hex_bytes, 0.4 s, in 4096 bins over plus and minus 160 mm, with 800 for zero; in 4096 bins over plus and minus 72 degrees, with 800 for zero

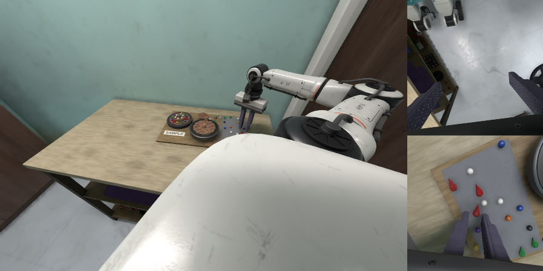R 202 434 524, 0 100 0, -76 0 65, 24. L -453 28 -183, 0 100 0, -49 0 -87, 128. Base. Head -61 43. Camera 483, 0 68 73, 100 0 0

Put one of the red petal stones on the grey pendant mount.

80A81480A80380081DD08800800800800800800000800800800800800
